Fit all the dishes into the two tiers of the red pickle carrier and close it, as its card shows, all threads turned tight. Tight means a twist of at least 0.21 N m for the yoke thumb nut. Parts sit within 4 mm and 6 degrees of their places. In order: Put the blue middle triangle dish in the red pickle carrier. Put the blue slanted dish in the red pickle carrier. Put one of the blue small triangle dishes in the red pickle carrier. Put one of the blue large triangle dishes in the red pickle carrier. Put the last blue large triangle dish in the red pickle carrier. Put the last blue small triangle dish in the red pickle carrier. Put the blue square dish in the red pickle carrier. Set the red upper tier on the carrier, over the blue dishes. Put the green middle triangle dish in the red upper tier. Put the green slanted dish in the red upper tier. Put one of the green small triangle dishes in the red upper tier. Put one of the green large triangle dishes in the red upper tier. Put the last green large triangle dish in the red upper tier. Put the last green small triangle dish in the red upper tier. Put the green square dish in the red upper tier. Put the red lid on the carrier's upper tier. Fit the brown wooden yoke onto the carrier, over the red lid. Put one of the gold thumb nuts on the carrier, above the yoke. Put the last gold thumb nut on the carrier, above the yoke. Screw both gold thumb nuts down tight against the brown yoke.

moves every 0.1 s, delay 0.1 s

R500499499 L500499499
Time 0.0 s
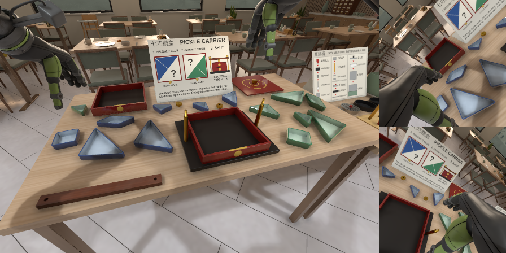C538 R545526364499600500493500600096t515488623i521606624m504606625r487607622l472604602e595519296 L428547347500600500507500400096t515512623i521394624m504394625r487393622l472396602e384540275 E496538

R500497499 L501496499
R500491499e500492500 L501490499e500492500
R501482498e501483500 L501482499e500483500
R501476498e500478500 L500476499e500478500
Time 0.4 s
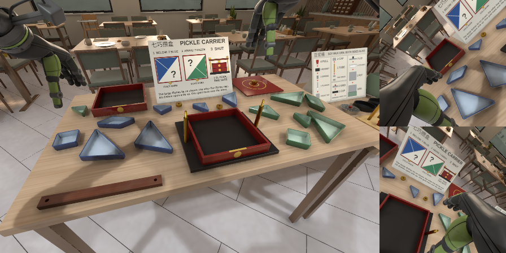C538 R545526364499600500493500600096t515488623i521606624m504606625r487607622l472604602e595520296 L428547347500600500507500400096t515512623i521394624m504394625r487393622l472396602e385541275 E496538

R501473499e497476500 L500473499e501477501
R500475499e497478501 L501476499e501478501
R500478499e499480501 L501478499e500480501
R501478499e500479500 L500478499e500479500
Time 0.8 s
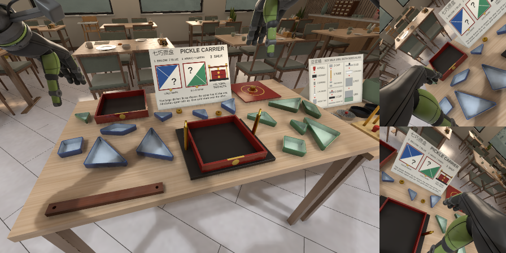C538 R545524364499600499493501600096t515488623i521606624m504606625r487607622l472604602e594519296 L428546347500600500507500400096t515512623i521394624m504394625r487393622l472396602e385540276 E496538

R501478499e500479500 L500478499e500479500
R501478498e500479500 L500478498e500480500
R500482498e501482501 L500482498e499482500
R500489499e503488501 L500490499e498487499
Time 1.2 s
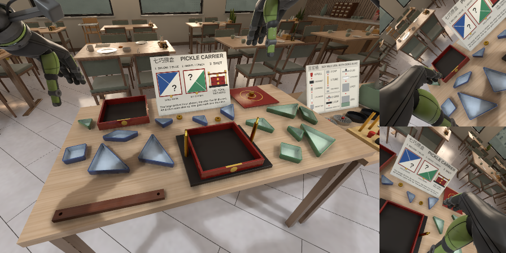C538 R545524364499600500493500600096t515488623i521606624m504606625r487607622l472604602e594519296 L428545346500600500507500400096t515512623i521394624m504394625r487393622l472396602e385540276 E496538

L501496499
hold
hold
hold
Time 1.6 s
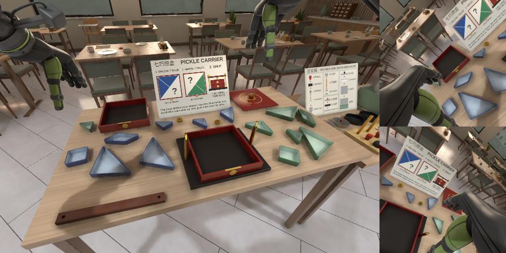C538 R545526364499600499493500600096t515488623i521606624m504606625r487607622l472604602e595519296 L428548346500600500507500400096t515512623i521394624m504394625r487393622l472396602e384540275 E496538

hold
hold
R499500498500500502500
R496501498499500504500
R494502497498500506500
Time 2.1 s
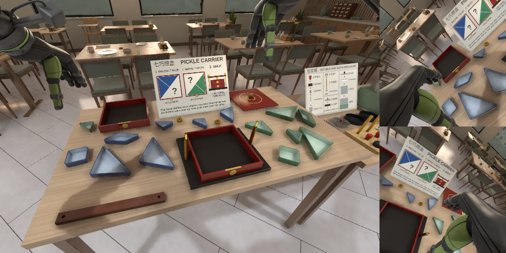C538 R545526364498600500493500600096t515488623i521606624m504606625r487607622l472604602e595520296 L428547346500600500507500400096t515512623i521394624m504394625r487393622l472396602e384540275 E496538

R490503496497500509500
R487504495496500512500e503504500
R485504495495501514500e504504499
R483503493494501517500e505506500
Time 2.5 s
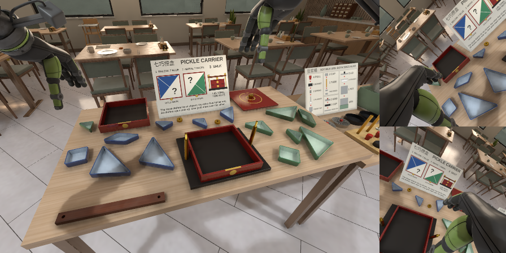C538 R540528363485599495492504600096t515488623i521606624m504606625r487607622l472604602e596521296 L428547346500600500507500400096t515512623i521394624m504394625r487393622l472396602e384540275 E496538

R480502491492501520500e506509501
R478500489490502522500e506510501
R477498487488503524500e507511501
R476495485486504526500e508512500 L500499499
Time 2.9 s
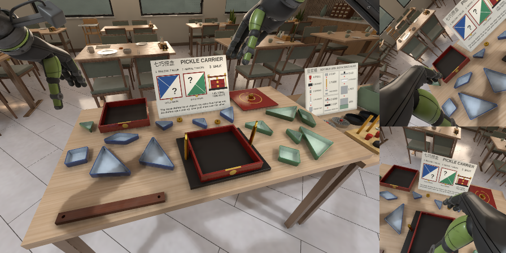C538 R530529359458589484492514599096t515488623i521606624m504606625r487607622l472604602e599525296 L428547346500600500507500400096t515512623i521394624m504394625r487393622l472396602e384540275 E496538

R477490484483504528500e508511499
R479486483480505530500e509513499
R482481483476505531500e509514499
R486477483472505532500e509517500
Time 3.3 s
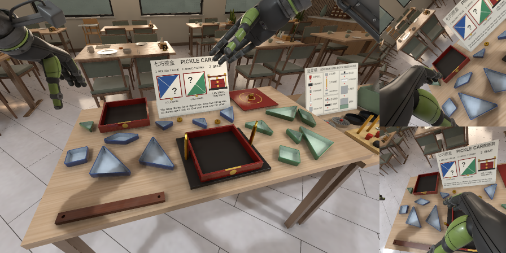C538 R518524352425558469489535593096t515488623i521606624m504606625r487607622l472604602e603529296 L428547346500600500507500400096t515512623i521394624m504394625r487393622l472396602e384540275 E496538

R490473485469505533500e510517499
R496469488466505533500e511515496
R502466491463504533500
R509464495459503533500
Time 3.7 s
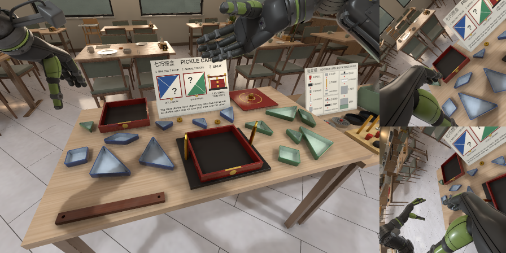C538 R513510346407498463470564570096t515488623i521606624m504606625r487607622l472604602e607536295 L428547346500600500507500400096t515512623i521394624m504394625r487393622l472396602e384540275 E496538

R516465500456501532500
R522468505453499532500e512515492
R527472510451498532500
R532477515449495532500
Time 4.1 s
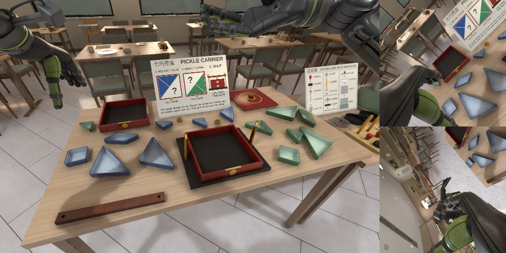C538 R520493347424437488436573522096t515488623i521606624m504606625r487607622l472604602e612543292 L428547346500600500507500400096t515512623i521394624m504394625r487393622l472396602e384540275 E496538

R536484519447492532500
R538491522446490532500
R538499524447489532500
R536508524447486533500
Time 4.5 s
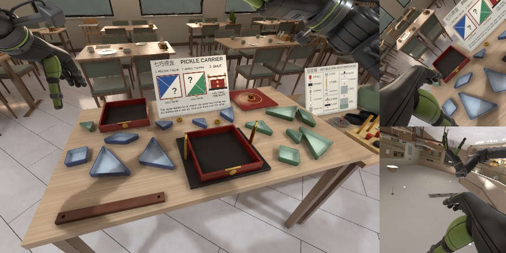C538 R537485358459420544410529468096t515488623i521606624m504606625r487607622l472604602e617550288 L428547346500600500507500400096t515512623i521394624m504394625r487393622l472396602e384540275 E496538

R534515523447484534500e510510486
R531522521447483534500e511508485
R527527517449483534500
R523532514449482535500
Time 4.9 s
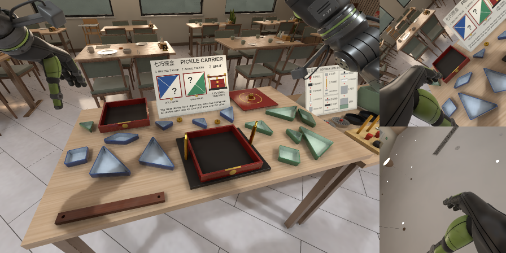C538 R552493370473461588425451456096t515488623i521606624m504606625r487607622l472604602e622555282 L428547347500600500507500400096t515512623i521394624m504394625r487393622l472396602e384540275 E496538

R518535509450482536500
R514536504452483535500
R511538499452484534500
R509541493453488529500
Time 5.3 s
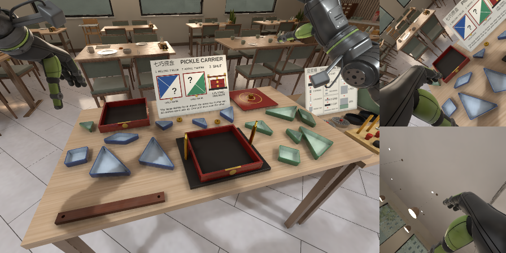C538 R560511375454513588474403501096t515488623i521606624m504606625r487607622l472604602e626559275 L428547347500600500507500400096t515512623i521394624m504394625r487393622l472396602e384540275 E496538

R507545487457493518500
R508545482465498503500
R510544477473500491500
R512540474479501483500
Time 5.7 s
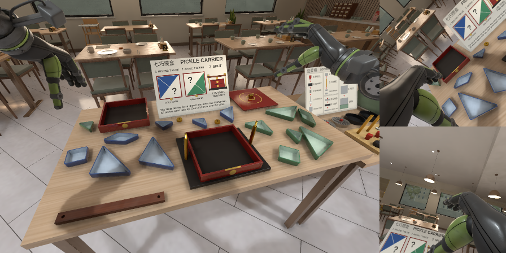C538 R563532370437547562497419559096t515488623i521606624m504606625r487607622l472604602e630559266 L428547347500600500507500400096t515512623i521394624m504394625r487393622l472396602e384540275 E496538

R514537473482501480500
R516535471484500480500
R516533469485499481500
R516529468485498482500
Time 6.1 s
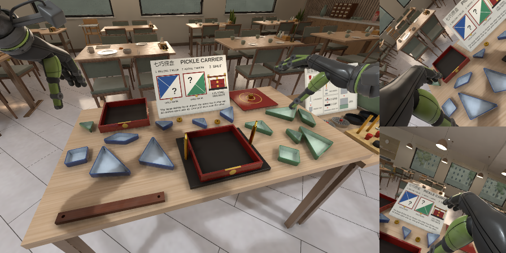C538 R570551357455577545480442579096t515488623i521606624m504606625r487607622l472604602e633556256 L428547347500600500507500400096t515512623i521394624m504394625r487393622l472396602e384540275 E496538

R516526468486498483500
R516523467486498485500
R515520468487498486500
R514516471489497488500
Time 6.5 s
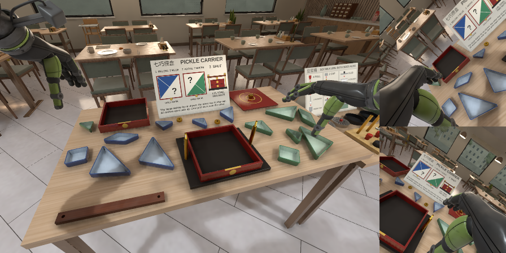C538 R578564343476594525466468588096t515488623i521606624m504606625r487607622l472604602e635554249 L428547347500600500507500400096t515512623i521394624m504394625r487393622l472396602e384540276 E496538

R513514473490497489500
R511512475490498491500
R509509479492498492500
R507506482493498494500
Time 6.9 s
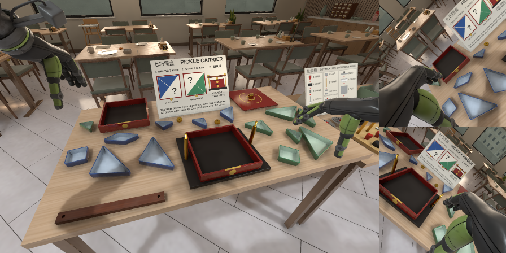C538 R584571331491599509459488590096t515488623i521606624m504606625r487607622l472604602e635553244 L428547347499600500507500400096t515512623i521394624m504394625r487393622l472396602e384540276 E496538

R506505485494499495500
R504503489496499496500
R503501493
R501500496499500499500
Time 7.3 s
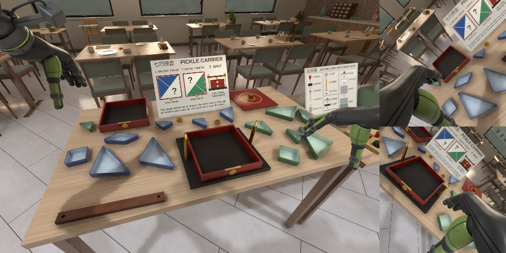C538 R588574324499600501456499590096t515488623i521606624m504606625r487607622l472604602e635553241 L428547347499600500507500400096t515512623i521394624m504394625r487393622l472396602e384540276 E496538

hold
hold
hold
hold
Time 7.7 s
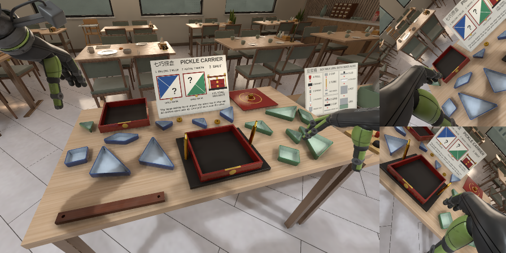C538 R588574323500600500456500590096t515488623i521606624m504606625r487607622l472604602e635552241 L428547347499600500507500400096t515512623i521394624m504394625r487393622l472396602e384540276 E496538

hold
R499498498
hold
R499498499
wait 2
E501503
E505520
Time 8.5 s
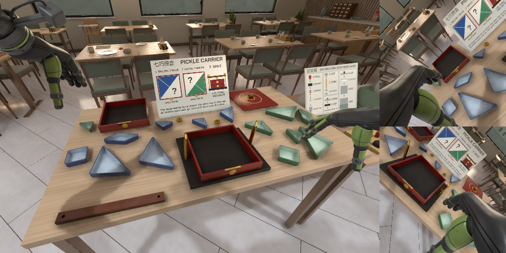C538 R588574323500600500456500590096t515488623i521606624m504606625r487607622l472604602e635552241 L428547347499600500507500400096t515512623i521394624m504394625r487393622l472396602e384540276 E496538

E511545
E515564
E515563
E510543
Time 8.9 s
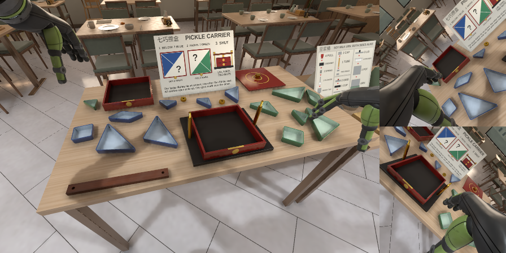C547 R591571321500600500460500592096t515488623i521606624m504606625r487607622l472604602e636549238 L432544351499600500503500400096t515512623i521394624m504394625r487393622l472396602e386537282 E498546

hold
hold
hold
hold
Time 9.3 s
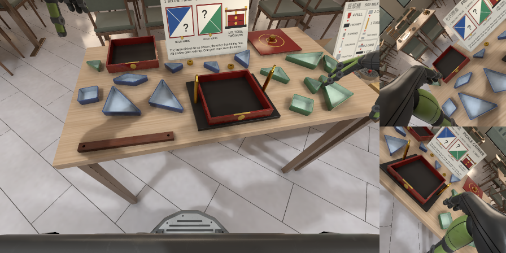C555 R594568320500600500463500593096t515488623i521606624m504606625r487607622l472604602e636547235 L436541355500600500500500400096t515512623i521394624m504394625r487393622l472396602e388534287 E500555

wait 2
B501499501
B507495504
B517488510
B529481517
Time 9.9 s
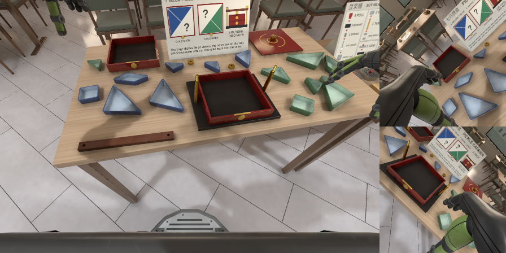C555 R595567320500600500463500593096t515488623i521606624m504606625r487607622l472604602e636547235 L436541356500600501500501400096t515512623i521394624m504394625r487393622l472396602e388534289 E500555

B538474522
B546469526
B550467528
B551467530
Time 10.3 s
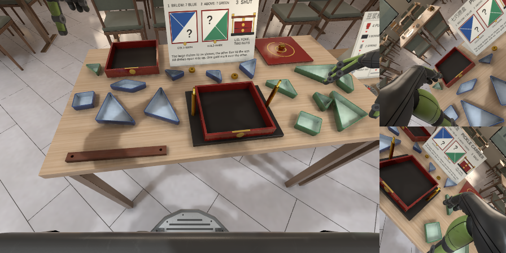C555 R594568321500600500463500593096t515488623i521606624m504606625r487607622l472604602e634547231 L436541356499600500500500400096t515512623i521394624m504394625r487393622l472396602e387534287 E500555

B547469528
B543472525
B534477520
B524483515
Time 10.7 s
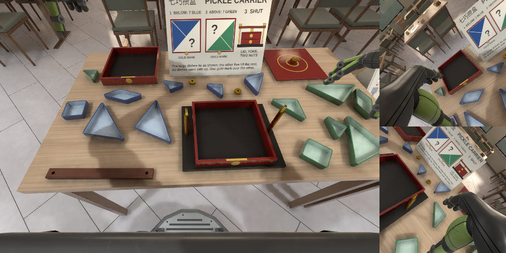C556 R594568320500600500463500593096t515488623i521606624m504606625r487607622l472604602e634547231 L436541355499600500500500400096t515512623i521394624m504394625r487393622l472396602e386534285 E500555

B513491508
hold
hold
hold
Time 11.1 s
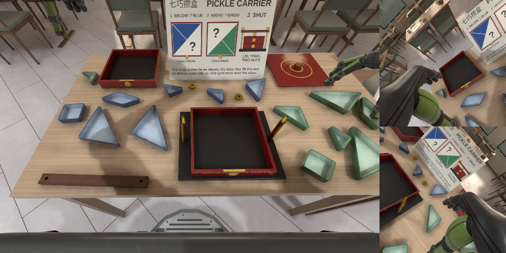C555 R594568319500600500463500593096t515488623i521606624m504606625r487607622l472604602e635546234 L436541354499600500500500400096t515512623i521394624m504394625r487393622l472396602e387534286 E500555

hold
hold
hold
hold
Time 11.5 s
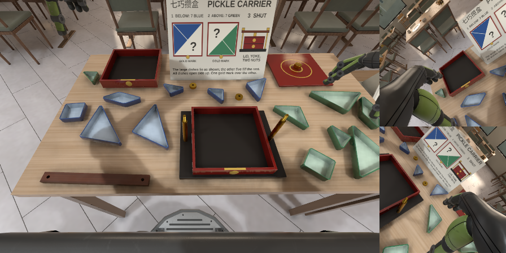C555 R594568320500600500463500593096t515488623i521606624m504606625r487607622l472604602e636547235 L436541355499600500500500400096t515512623i521394624m504394625r487393622l472396602e388534287 E500555

hold
hold
Rr500499500 L499499499
Ri501500500m501500500r500480501l501492504
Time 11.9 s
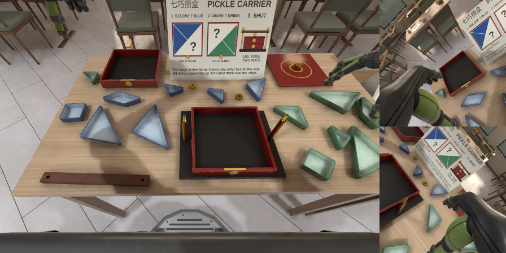C555 R594568320500600500463500593096t515488623i521606624m504606625r487607622l472604602e636547235 L436541355500600500500500400096t515512623i521394624m504394625r487393622l472396602e388534288 E500555

Ri502500500m502500500r501448487l503463506
Ri502500500r502438457l507439486
Rr502460448l506448460
Rr502488462l504475456
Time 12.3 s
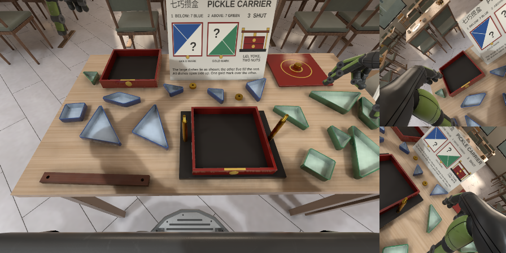C555 R594568320500600500463500593096t515488623i523606624m506606625r489544593l477550599e636547235 L436541355499600500500500400096t515512623i521394624m504394625r487393622l472396602e388534288 E500555

Rr501499488l500497475
Rr500500498l500500492
R500501500500501500500t500505501i500492501m500494500r500500497l500501495
R501508503500504500500t500512501i500485501m500488500
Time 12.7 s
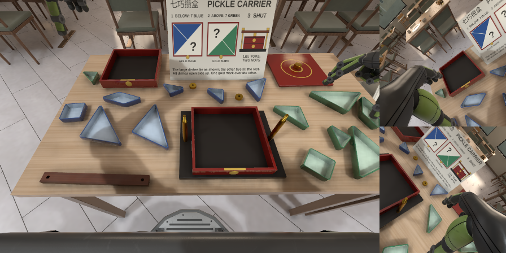C555 R594568320500600500463500593096t515488623i523605624m506606625r490540569l479538563e636547235 L436541355500600500500500400096t515512623i521394624m504394625r487393622l472396602e388534288 E500555

R503516506500508500500t500513501i501486500m500488500
R506518512499514500500t500513500i501489500m500488500
R507516518499520499500t500512500i500488500m500488500
R507513524499524499500t500513500i500487500m500488500
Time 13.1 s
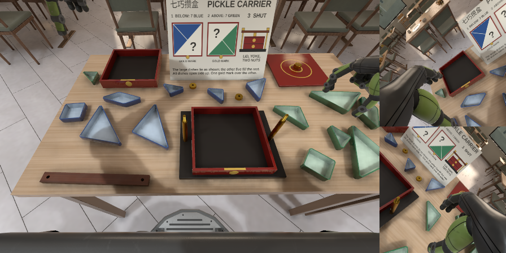C555 R597575325500600498479501598070t515504624i524587625m506590625r490540566l478539560e636547236 L436541355499600500500500400096t515512623i521394624m504394625r487393622l472396602e388534288 E500555

R507510527499527499500t500512500i500488500m500488500
R506508528499529499500t500511500i500488500m500488500
R504506529500530500500t500510500i500488500m500488500
R501505528500530500500t500509500i500495500m500488500
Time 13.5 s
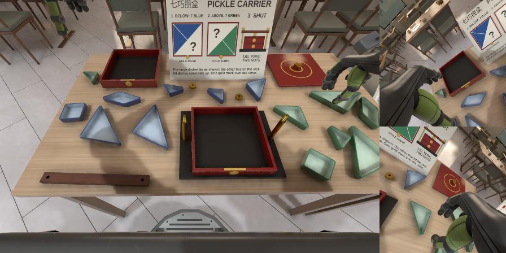C555 R600580337499600496520504598039t515519624i524570625m506574625r490540566l478539560e635551249 L436541355499600500500500400096t515512623i521394624m504394625r487393622l472396602e388534288 E500555

R499504527499530499500t500510500i500495500m500495500
R497504527499530499500t500503500m500495500e482508547
R494504527499530500500t500504500
R493504525499530500500t500504499i500497499m500497499
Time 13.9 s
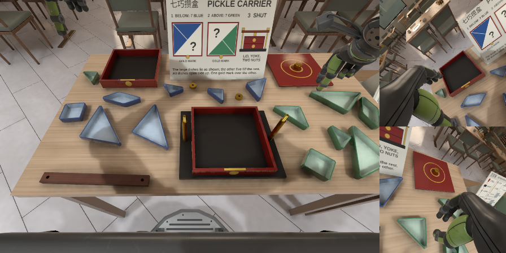C555 R599583349496600495561506579022t515528625i524564626m506565626r490540566l478539560e629556268 L436541355499600500500500400096t515512623i521394624m504394625r487393622l472396602e388534287 E500555

R491505524499530500500t501514496i499493498m500493497r500501498l501500498
R488506524500530501500t500503499i500498499m500498499r499500500l501500500e473495538
R487506523500530501500t501507498i499497499m500496499r500500498l500500498e474485533
R486506522500530501500t499494502i500504501m500503502r500500501l500500501e470482534
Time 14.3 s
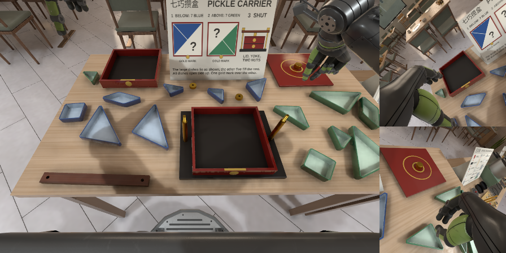C555 R595586360492600496590509544009t516536622i523560624m506560624r490540565l479539559e618557286 L436541355499600500500500400096t515512623i521394624m504394625r487393622l472396602e388534287 E500555

R483509521500530501500e468484531
R481511520500530501500e464485531
R480513519501529501500e460486529 Le500499500
R479518517501527501500e459491526
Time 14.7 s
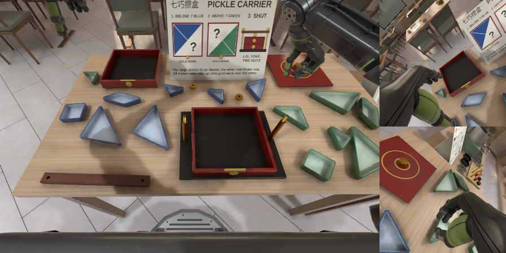C555 R587592370489599499599511499017t515531624i523563625m506563625r490540566l479539559e604551300 L436542355500600500500500400096t515512623i521394624m504394625r487393622l472396602e388534287 E500555

R480521515501525501500e458497523
R483524511501520501500e464501517
R486527507501515501500
R492524503501510500500
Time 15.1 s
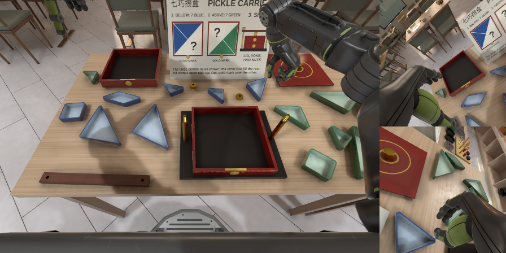C555 R579601376488599504593512466017t515531624i523563625m506563625r490540566l479539560e588547310 L436541355500600500500500400096t515512623i521394624m504394625r487393622l472396602e388534287 E500555

R497519501501505500500
R500510499
R501503498
R501499499500500500500
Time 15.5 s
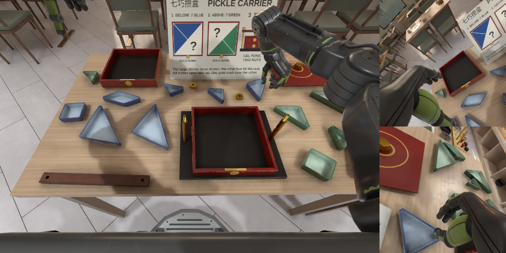C555 R577608377489599505590512459017t515531624i523563625m506563625r490540566l479539560e583552311 L436541355500600500500500400096t515512623i521394624m504394625r487393622l472396602e388534287 E500555

R500499499
hold
hold
hold
R501499498
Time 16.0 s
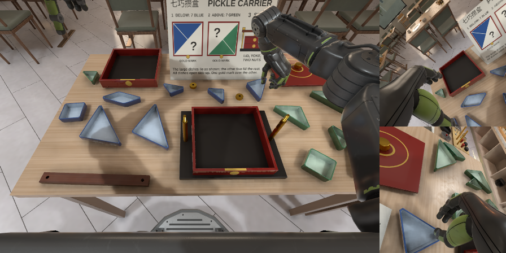C555 R577608377489599505590512459017t515531624i523563625m506563625r490540566l479539560e582552312 L436541355500600500500500400096t515512623i521394624m504394625r487393622l472396602e388534287 E500555

R502499498
hold
hold
hold
R499505502500501501500
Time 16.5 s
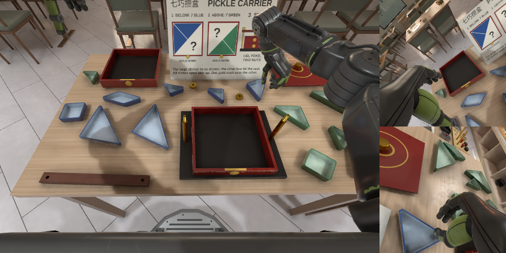C555 R577608377489599505590512459017t515531624i523563625m506563625r490540566l479539560e583552312 L436541355500600500500500400096t515512623i521394624m504394625r487393622l472396602e388534287 E500555

R498512505
R499516504
R500516501
R500513499
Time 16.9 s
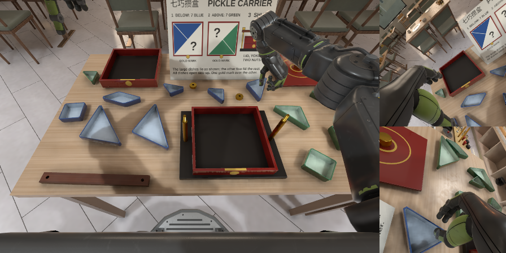C555 R577613378488599505590513458017t515531624i523563625m506563625r490540566l479539560e579555313 L436541355500600500500500400096t515512623i521394624m504394625r487393622l472396602e388534287 E500555

R500509498
R501504498
hold
hold
